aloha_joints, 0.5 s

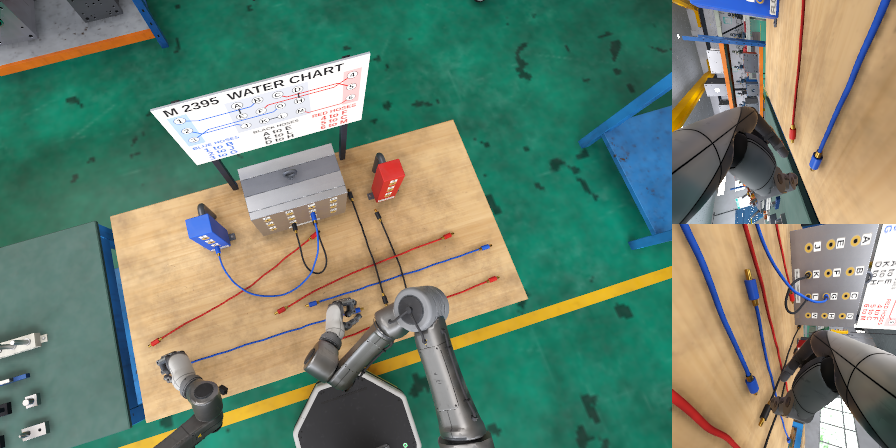R joints 88 24 -116 120 52 -112 105, 527 -126 59, 1 -77 -64, 100 1 0, 14, tips 15 29 135, 16 72 136, 7 47 80, -11 43 71. L joints 46 77 -90 125 3 -90 66, 529 483 60, 1 77 -64, -100 1 0, 14, tips 15 -29 134, 16 -72 135, 7 -47 80, -11 -43 71. Torso joints 733. Base. Camera 509 -47 1350, 23 -8 -97, -30 -95 1
[0.809, 1.352, -1.568, 2.179, 0.061, -1.574, 1.160, 0.14, 0.015, -0.029, 0.134, 0.016, -0.072, 0.135, 0.007, -0.047, 0.080, -0.011, -0.043, 0.071, 1.533, 0.420, -2.022, 2.102, 0.908, -1.949, 1.836, 0.13, 0.015, 0.029, 0.135, 0.016, 0.072, 0.136, 0.007, 0.047, 0.080, -0.011, 0.043, 0.071, 0.733, 0.000, 0.000, 0.000]

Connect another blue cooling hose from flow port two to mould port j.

[0.809, 1.348, -1.568, 2.176, 0.063, -1.576, 1.163, 0.14, 0.015, -0.029, 0.134, 0.017, -0.073, 0.136, 0.006, -0.047, 0.080, -0.011, -0.043, 0.071, 1.543, 0.418, -2.028, 2.103, 0.918, -1.938, 1.843, 0.13, 0.015, 0.029, 0.135, 0.016, 0.072, 0.135, 0.007, 0.047, 0.080, -0.011, 0.043, 0.071, 0.732, 0.000, 0.000, 0.000]
